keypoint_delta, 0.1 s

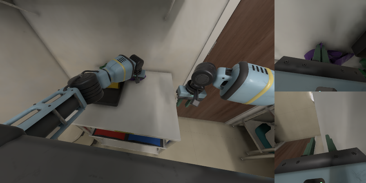R 248 428 271, -1 100 -1, -99 0 11, 36. L 4 499 536, 6 96 28, -98 0 20, 2. Base. Head 8 50. Camera 518, 0 76 65, 100 0 0

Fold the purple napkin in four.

R500500500 L505487494504501500495501502 B500500500
